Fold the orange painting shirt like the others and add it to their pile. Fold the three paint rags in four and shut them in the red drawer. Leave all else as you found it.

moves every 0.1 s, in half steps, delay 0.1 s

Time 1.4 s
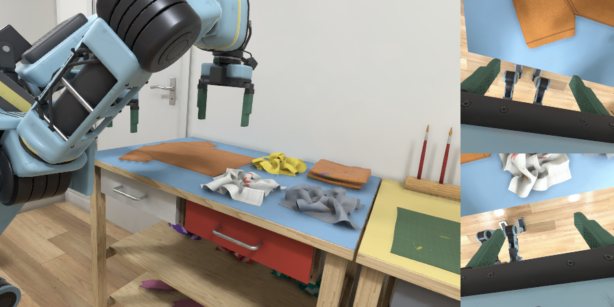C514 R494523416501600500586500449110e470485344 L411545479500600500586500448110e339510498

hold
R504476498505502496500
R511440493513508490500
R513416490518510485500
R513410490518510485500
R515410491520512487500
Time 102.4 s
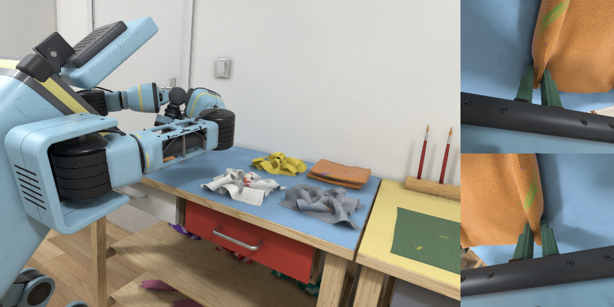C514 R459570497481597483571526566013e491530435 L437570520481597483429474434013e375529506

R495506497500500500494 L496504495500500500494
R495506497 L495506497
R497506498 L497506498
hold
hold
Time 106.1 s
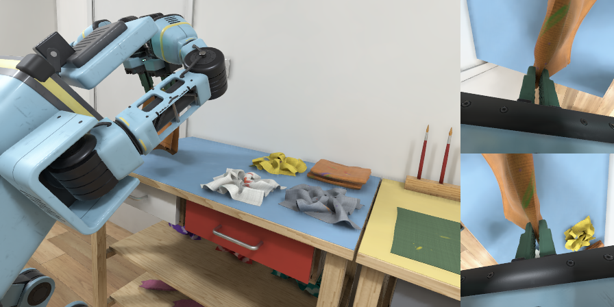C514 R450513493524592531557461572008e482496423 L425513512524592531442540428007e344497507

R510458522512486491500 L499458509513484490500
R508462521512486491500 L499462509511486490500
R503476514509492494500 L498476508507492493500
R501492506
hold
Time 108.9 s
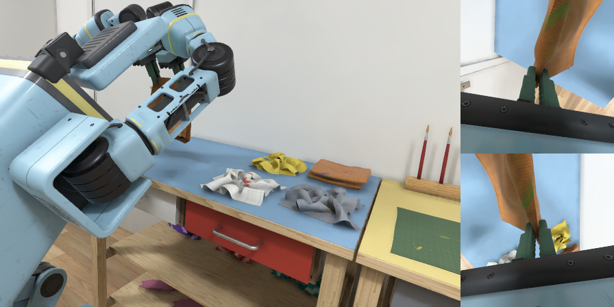C514 R460505495527587542547450573008e488494420 L433505512527586542454550427007e350493501

B506474500
B506472500
B507470500
B507468500
B508466500
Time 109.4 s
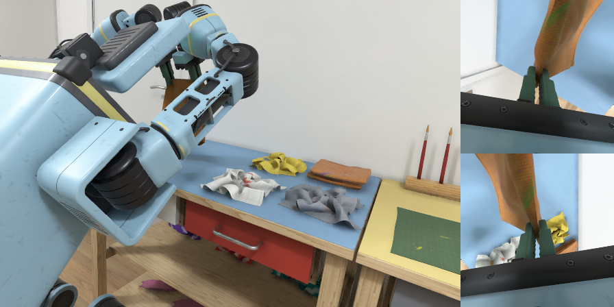C514 R474504490527587542547450573008e502494415 L447505507527586542454550427007e365493497

B508464500
B508463500
B509463500
B509462500
B509461500
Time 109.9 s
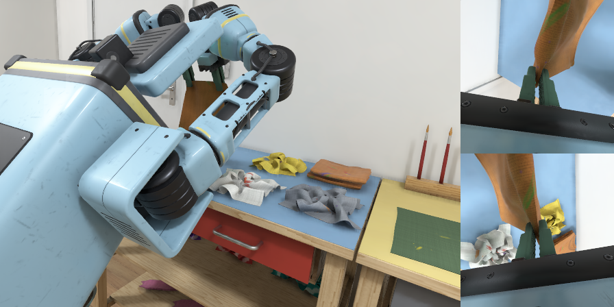C514 R493504484527587542547450573008e521494409 L466504501527586542454550427007e384493490

B509461500
B509461500
B509461500
B509462500
B508463500
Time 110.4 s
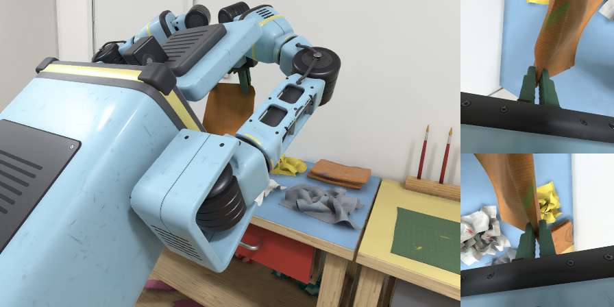C514 R514505477527587542547450573008e542494402 L487505494527586542454550427007e405493483

B508463500
B508464500
B508466500
B508468500
B507470500
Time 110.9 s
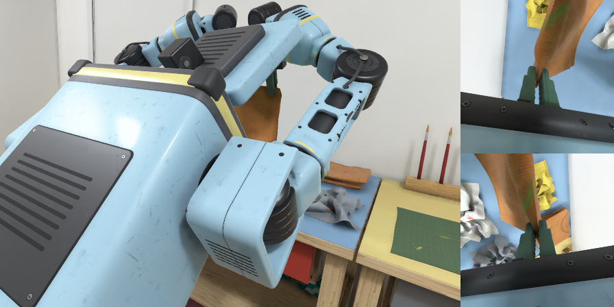C514 R534505471527587542547450573008e562494395 L507505488527586542454550427007e424493477

B506471500
B506473500
B506476500
B505479500
B504482500
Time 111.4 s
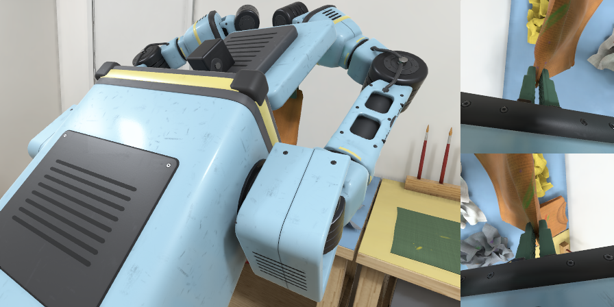C514 R549505466527587542547450573008e577494391 L522505483527586542454550427007e439493472

B503484500
B503487500
B503490500
B502493500
hold
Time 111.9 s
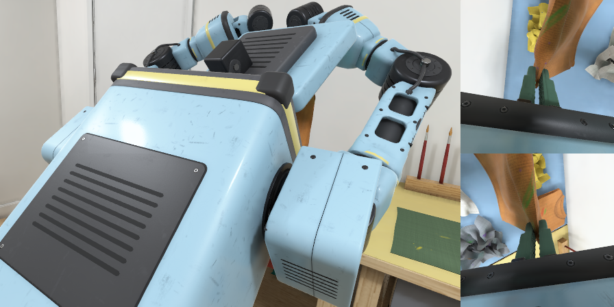C514 R557505463527587542547450573008e585494388 L530505480527586542454550427007e447493470

hold
B500499500
hold
B501497500
B501496500
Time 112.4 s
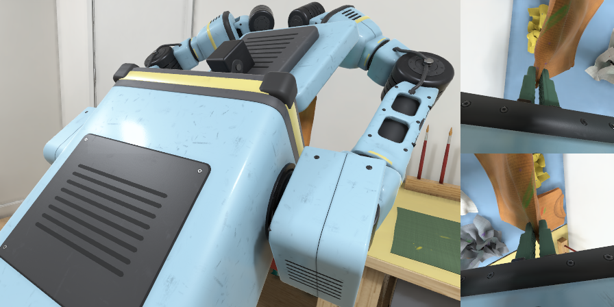C514 R557505463527587542547450573008e586494388 L530505480527586542454550427007e448493469

B501495500
B501495500
B501494500
B502493500
B502493500
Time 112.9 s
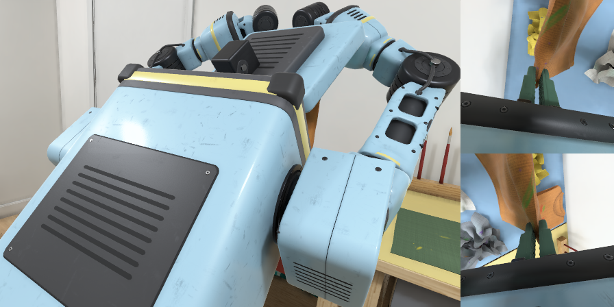C514 R560505462527587542547450573008e588494387 L533505479527586542454550427007e451493468

B502492500
B502491500
B502491500
B502491500
B502490500
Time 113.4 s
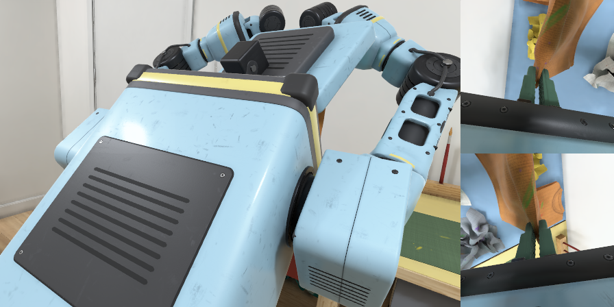C514 R565505461527587542547450573008e593494385 L538505478527586542454550427007e455493467

B502490500
B502490500
B502490500
B503490500
B503489500
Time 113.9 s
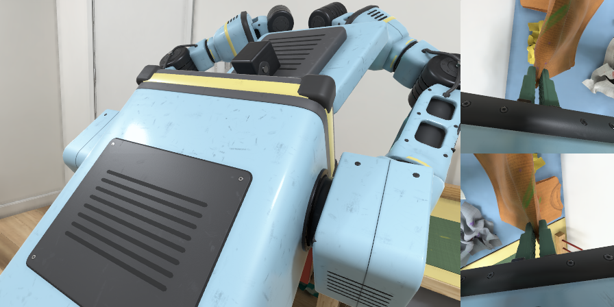C514 R570505459527587542547450573008e598494384 L543505476527586542454550427007e460493465

B502489500
B502490500
B502491500
B502491500
B502491500
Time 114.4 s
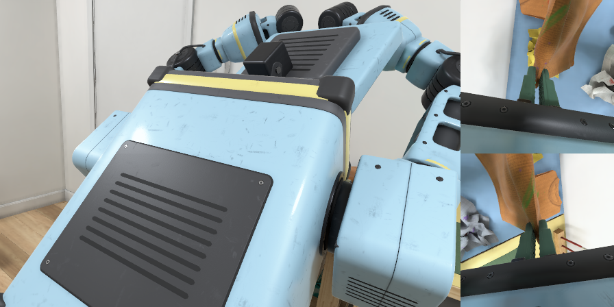C514 R575505457527587542547450573008e603494382 L548505474527586542454550427007e466493463

B502491500
B502492500
B502493500
B502493500
B501494500
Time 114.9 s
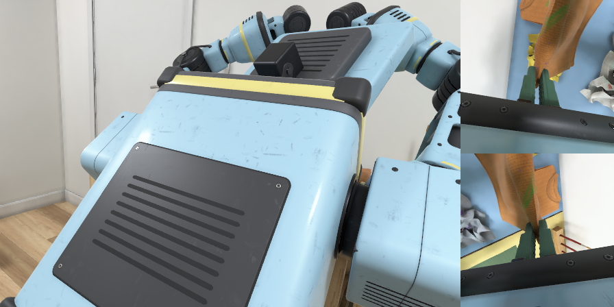C514 R580505456527587542547450573008e608494380 L553505473527586542454550427007e470493462

B501495500
B501496500
B501497500
B501497500
hold
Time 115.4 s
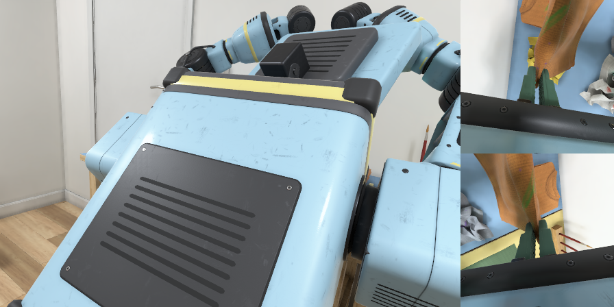C514 R582505455527587542547450573008e610494380 L555505472527586542454550427007e473493461

hold
hold
hold
hold
hold
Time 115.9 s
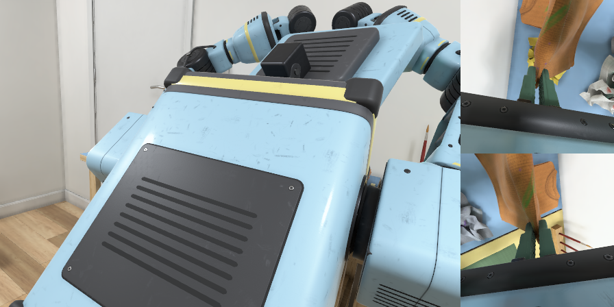C514 R583505455527587542547450573008e611494379 L556505472527586542454550427007e473493461

hold
hold
hold
hold
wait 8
R516500519507500497500 L516500519505500496500
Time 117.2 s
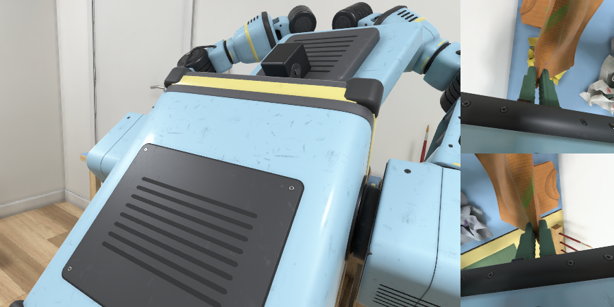C514 R583505455527587542547450573008e611494379 L556505472527586542454550427007e473493461

R532500539510498495500 L532500539510500492500e519516507
R542502547510498495500 L539502547511502493500e527524510
R540500546513498494500e507520511 L540500546511502493500e525522509
R536498545514498492500e509526515 L538498545511500490500e527526510
R536498545513498494500 L538500545511500490500e525524509
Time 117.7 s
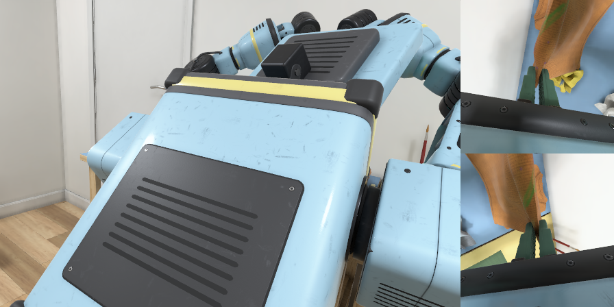C514 R591505464530582549544442569008e612497381 L563505481532582548456558431007e478497463

R538502545513500494500 L540502546512500491500e523520505
R538500545514500492500e506522513 L538500545512500491500e524520503
R538500545513498494500e506530520 L538498545512502491500e526524504
R538500545513498494500e505524515 L537500546512502491500
R539500536514498492500e511526509 L541502537512500491500
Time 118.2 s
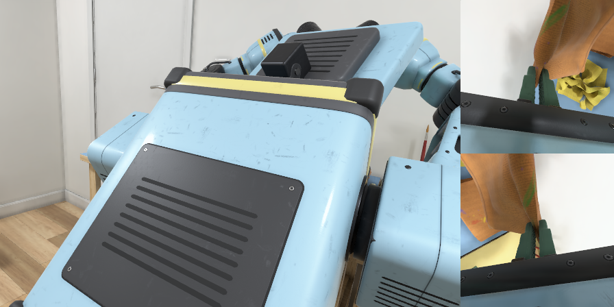C514 R601505476534574559539432562008e614503385 L574505493539573556461568438007e486503464

R540502527514498492500e517532506 L541504525512500491500e527518498
R543504522513500494500e519526500 L541504521512502491500e528522501
R543504522511500493500 L542504523512500491500e528520496
R540504522511498493500 L542504523512500491500
R540504522514498492500 L543504522512500491500
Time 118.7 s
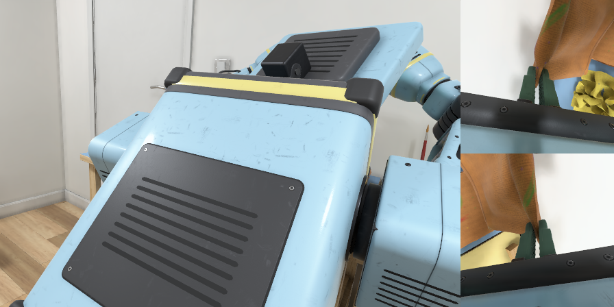C514 R612506484538564567534423554008e617510387 L585506501544564563466577446007e493508463

R540504522514500492500 L541504521511502490500
R543504522511500493500 L540504522511502490500
R542504523511500493500 L539504524512500491500
R539506521511498493500 L539504521511500493500
R523502512508500495500 L525502513508500495500
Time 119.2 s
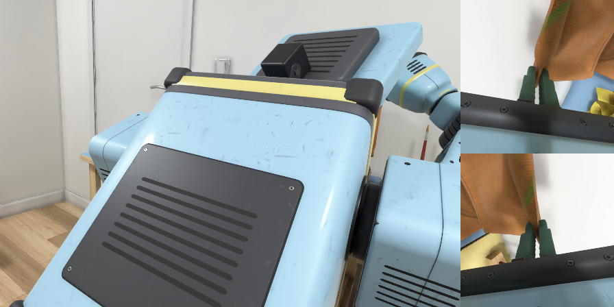C514 R624507491541553574528415545007e621514386 L597507508549553569472585455007e500511460

R508500502
hold
hold
hold
hold
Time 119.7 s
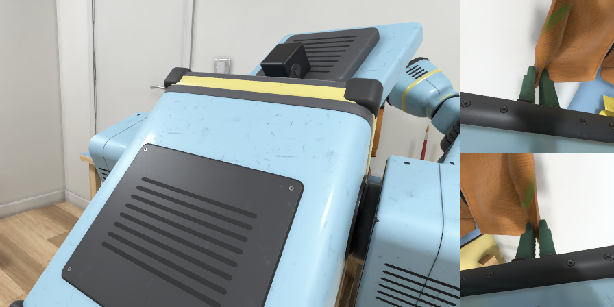C514 R627507492542550576527413542007e622516385 L600507509551550571474587458007e503512459

hold
hold
hold
hold
hold
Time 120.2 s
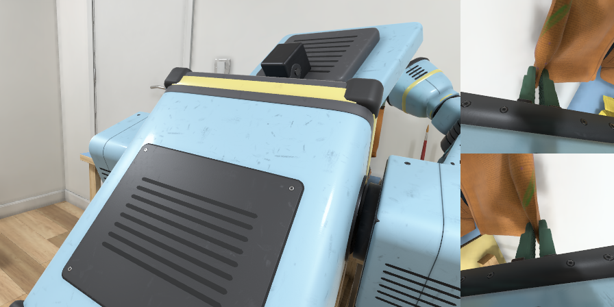C514 R627507492542550576527414543007e622516385 L600507509551550571474587458007e503512459

hold
hold
hold
hold
hold
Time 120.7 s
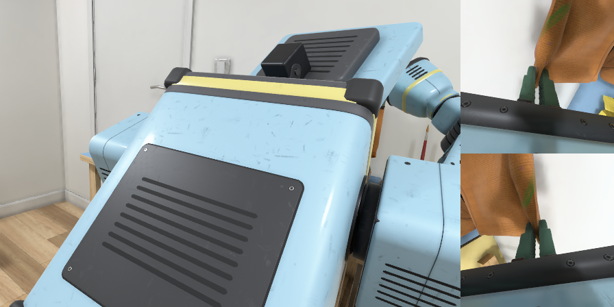C514 R627507492542550576527414543007e622516385 L600507509551550571474587458007e503512459

hold
hold
hold
hold
hold
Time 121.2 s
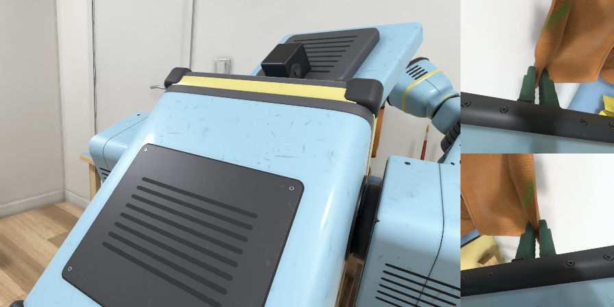C514 R627507492542550576527414543007e622516385 L600507509551550571474587458007e503512459

hold
hold
R502500501
R502508504 L502508504
R505516508 L505516508
R505520510 L507520511
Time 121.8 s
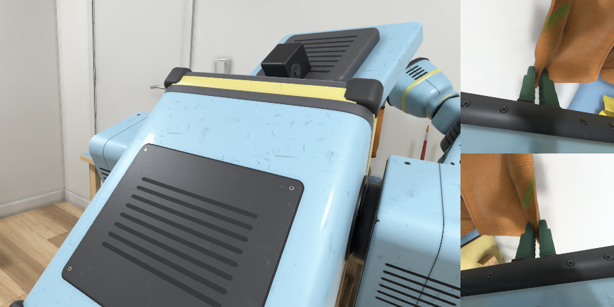C514 R627508492542550576527413542007e622516386 L600508510551550571474587458007e503513459

R505518510 L508518510
R505516510 L506518509
R506518509 L505518508
R504520505 L503520507
R500520500 L501520503
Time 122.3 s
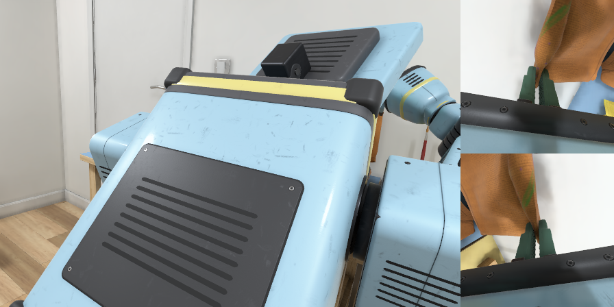C514 R628513495542550576527414543007e622519387 L601513512551550571473587458007e504516460

R498520499 L498520499
R499520497 L498518496
R495512492 L496512491
R491504485 L491504485499500502500
R488500481499500502500e509494485 L487500483
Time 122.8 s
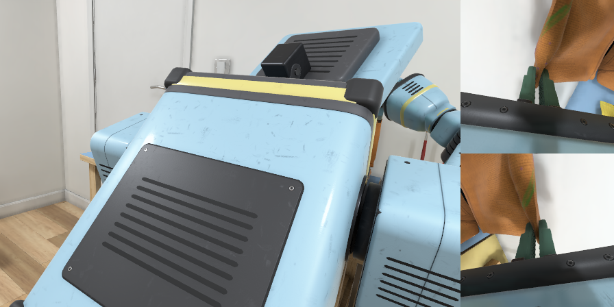C514 R628518495542550576527414543007e624522386 L601518512551550571474587458007e502518462

R489500479 L488500481497500501500e484492507
R488500481499500502500 L490502482
R488502481 L488502481
R489504479497500501500 L487504480499500502500
R488506478 L486506477
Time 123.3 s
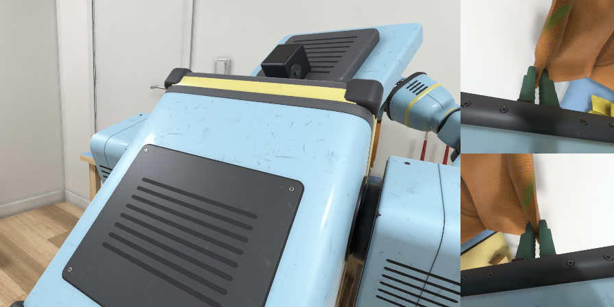C514 R625518489541551575528414543007e627521382 L598518507550551570473586457007e498517465

R486506477497500501500 L486506477497500501500
R486508477498500503500 L486506477496500502500
R486508477498500503500 L489506477
R487508475497500501500 L488508478499500502500
R488508478497500501500 L487510480497500501500
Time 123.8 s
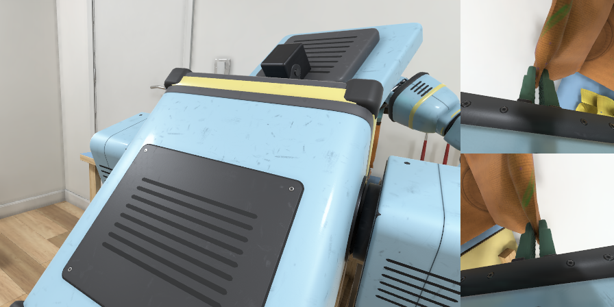C514 R621520483541554574529416545007e629522379 L594520500549553569471585455007e495517467

R488510481 L487512480496500502500
R488512481499500502500 L489512479
R489512479496500502500 L489512479499500502500
R489512479 L488510481497500501500
R487512480e506498490 L487512480
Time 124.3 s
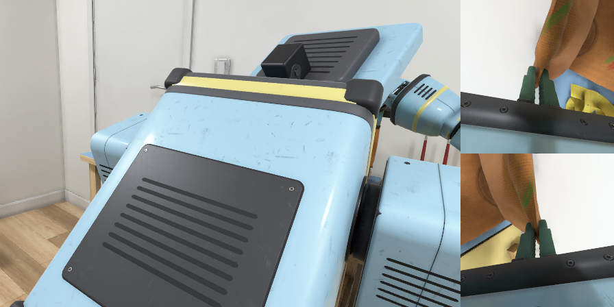C514 R618523477540556573530417547007e632523377 L591523494549555568470583453007e492518469

R487512480499500502500e506494487 L488512481499500502500
R489512479e506500490 L488512481499500502500e493498503
R490516482497500501500 L490516482496500502500
R489514484497500501500 L490514482
R489518484496500502500 L490520482
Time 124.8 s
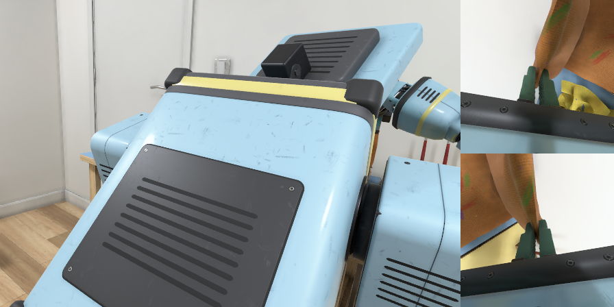C514 R615527472539557572531418548007e634523374 L588526489548557566469582452007e490519470

R492518483 L491518485498500503500
R492518483 L491518485
R492518483497500501500 L490518482497500501500
R489518484496500502500 L489518484497500501500
R491516485 L490516487
